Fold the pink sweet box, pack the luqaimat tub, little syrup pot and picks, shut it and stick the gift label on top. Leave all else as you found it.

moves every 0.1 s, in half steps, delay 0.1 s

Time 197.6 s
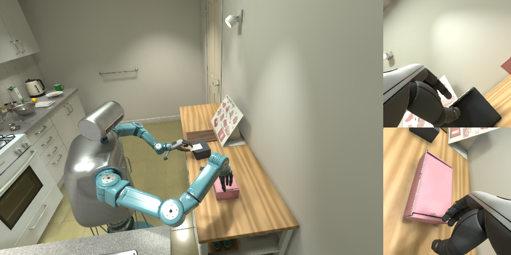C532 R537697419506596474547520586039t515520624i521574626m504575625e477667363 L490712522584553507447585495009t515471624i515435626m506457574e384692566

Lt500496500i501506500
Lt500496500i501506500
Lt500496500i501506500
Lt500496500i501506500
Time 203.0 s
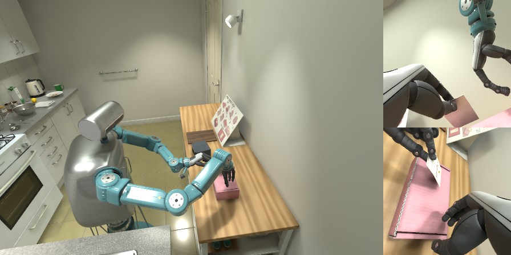C532 R543701430506596474547521586039t515520624i521574626m504575625e480668375 L525697459589544492455587481000t515460624i517448625m506456565e427694516

L535508455e511488431
L512504484
hold
hold
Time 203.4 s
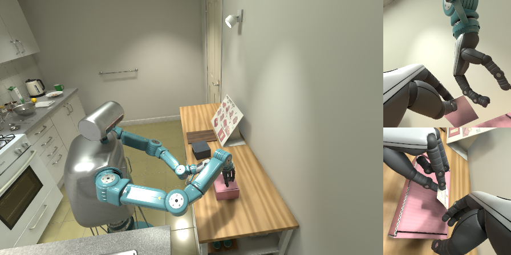C532 R543701430506596474547520586039t515520624i521574626m504575625e480668375 L533698448590542488457587477000t515460624i517448625m506456565e430691502

hold
hold
L494520499
L489540495
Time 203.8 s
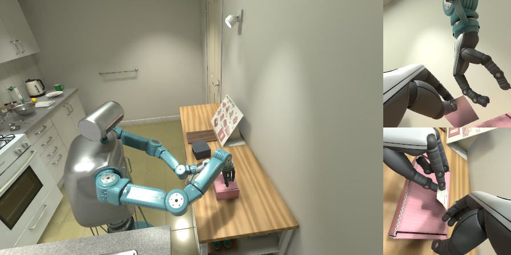C532 R543701430506596474547520586039t515520624i521574626m504575625e480668375 L533698449590542488457587477000t515460624i517448625m506456565e430691502

L487546495
R501502506 L488536499
R497510538 L492520500
R492520570
